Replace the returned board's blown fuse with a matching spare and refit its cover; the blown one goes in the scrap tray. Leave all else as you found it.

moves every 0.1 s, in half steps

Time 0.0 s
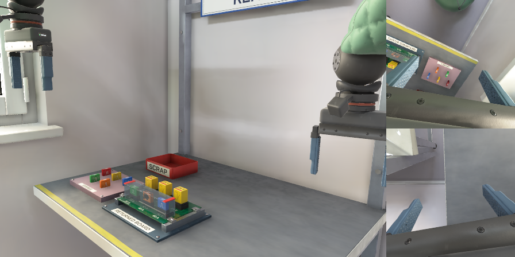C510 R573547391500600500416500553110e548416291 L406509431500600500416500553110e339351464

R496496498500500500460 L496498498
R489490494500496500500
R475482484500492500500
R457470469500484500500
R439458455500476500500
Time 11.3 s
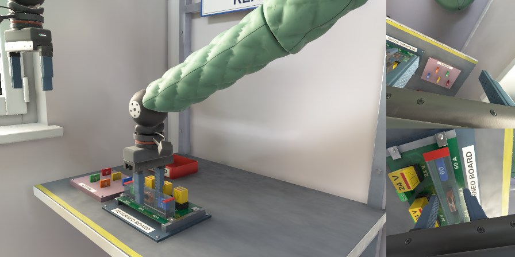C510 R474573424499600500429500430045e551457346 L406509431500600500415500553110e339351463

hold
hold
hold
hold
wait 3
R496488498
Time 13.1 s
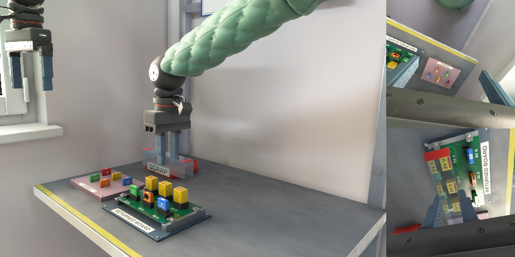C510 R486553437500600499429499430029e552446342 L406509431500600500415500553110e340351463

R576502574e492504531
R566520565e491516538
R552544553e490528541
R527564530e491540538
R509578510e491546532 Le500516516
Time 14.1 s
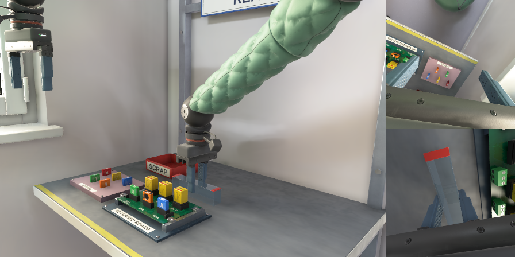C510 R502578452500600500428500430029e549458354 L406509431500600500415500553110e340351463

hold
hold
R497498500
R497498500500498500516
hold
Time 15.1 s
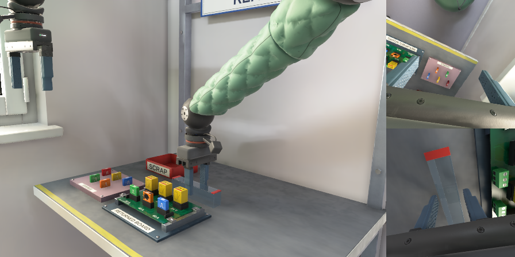C510 R502578452500600500429500430045e549458353 L406509431500600500415500553110e340351464

R496438498e503472495
R492422494e503466492
R481424482e504470486
R463438464500502500484e504478483
R445462447e504488483
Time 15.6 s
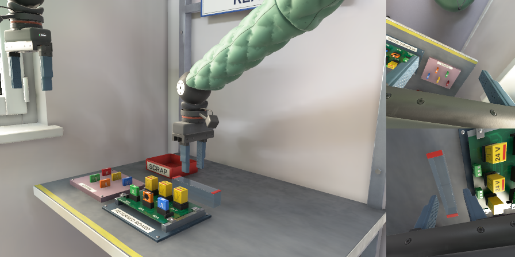C510 R498561449500600500429500430045e550449348 L406509430500600500416500553110e340351463

R433480434e504498483
R425492427e504504486
R425498427e502510490
R429504432e500512497
R434510438
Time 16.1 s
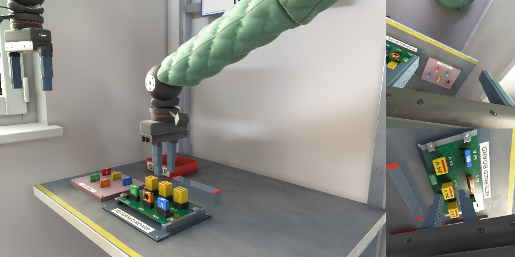C510 R481559431500600500428500430029e552449342 L406509430500600500416500554110e339352464

R453514456
R472520474
R487512488
hold
hold
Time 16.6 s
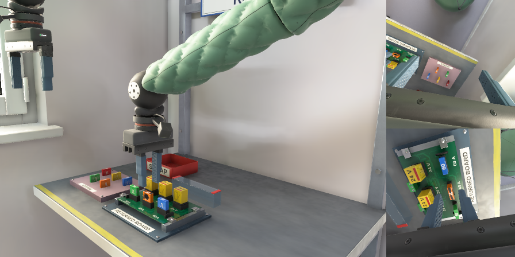C510 R474563424500600500428500430029e552452342 L406509431500600500416500553110e340351464

hold
R496510504500498500496
R493522507
R493530507499500499500
R494532505
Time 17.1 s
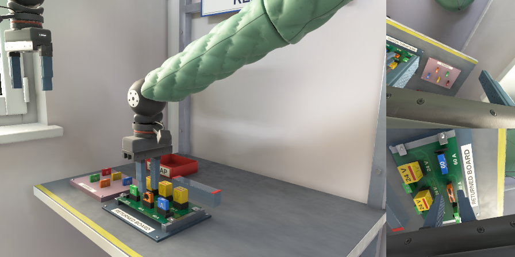C510 R473568425500600500429500430025e551455345 L406509431500600500416500553110e339351464

R496528501e496516517
R496522498e495514515
R496510498e498506510
hold
hold
R499498499500500500475
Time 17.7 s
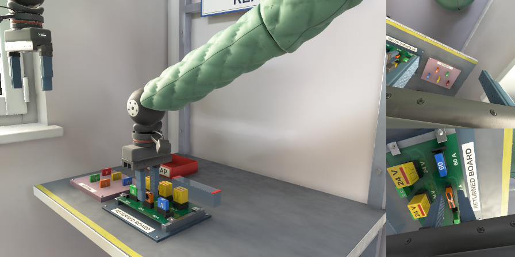C510 R473572425500600500429500430025e551457347 L406509430500600500416500553110e340351464

hold
hold
hold
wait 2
R497486500
R497476500
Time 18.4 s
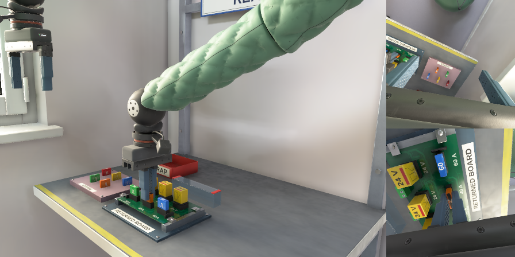C510 R473572425500600499429499430007e551457347 L406509431500600500415500553110e339351464

R497460500
R497446500
R497434503501504499500
R496432511500512500500e499468501
R502438538500518500500
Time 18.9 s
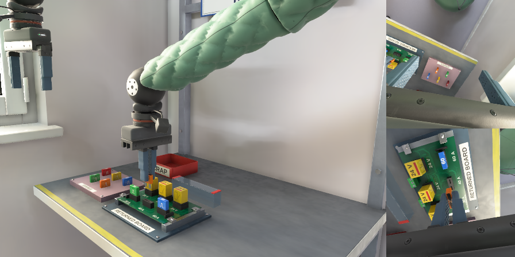C510 R473559426500600500426500433007e551450344 L405509430500600500415500553110e340351464

R506452567500522500500
R507474590500526500500
R509486601500528500500e476498575
R509496604500528500500
R509500601501528499500
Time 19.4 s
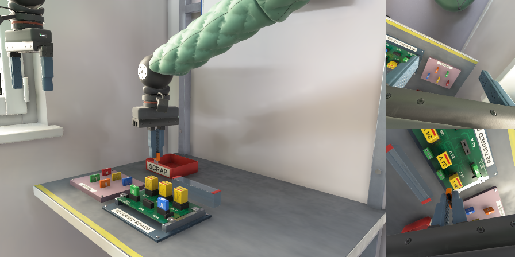C510 R476553450500600499412499452007e547447359 L406509431500600500415500553110e340351464

R510502601501528499500
R509500604501528499500e466514579
R508500602501528499500e463514579
R509500604501528499500e460520578
R509502604501528499500e459522574
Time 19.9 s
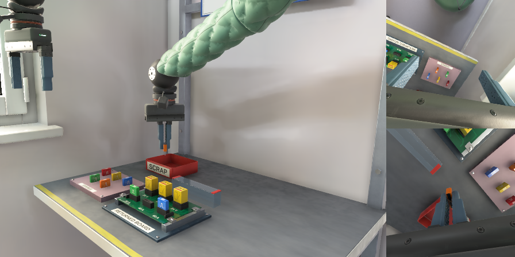C510 R479554477500600499403500476007e539451377 L406509431500600500416500554110e340351463

R509502604501528499500e453524574
R510504601501528499500e452530575
R510508601501528499500e446532577
R509524591501528499500e445542573
R506540583501526499500e442550570
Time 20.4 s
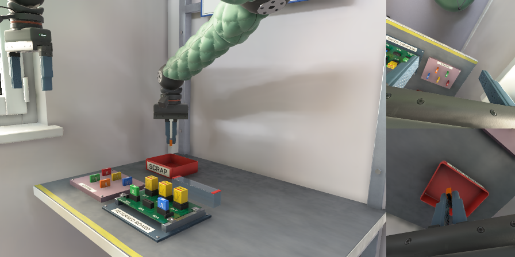C510 R482557505500600499400500502007e527456395 L406509431500600500416500553110e340351463

R505560554501524499500e451558554
R503570527501522499500e464560535
R502566506503514500500e476556521
R499550499503506500500e479544519
R499536496
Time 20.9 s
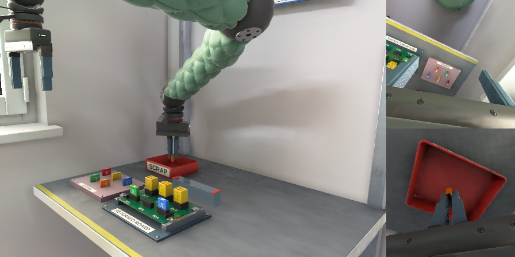C510 R483574513500600500402500518007e520467402 L405509431500600500416500553110e340351463

R499528496500500500500
R500516497
hold
hold
hold
R499496499500500500522
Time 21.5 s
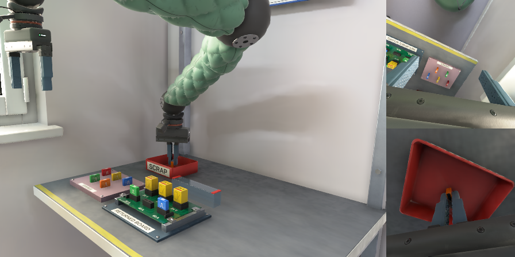C510 R483578513500600500402500518007e519469403 L405509431500600500415500553110e340351463

hold
hold
hold
R499494499
R500478497
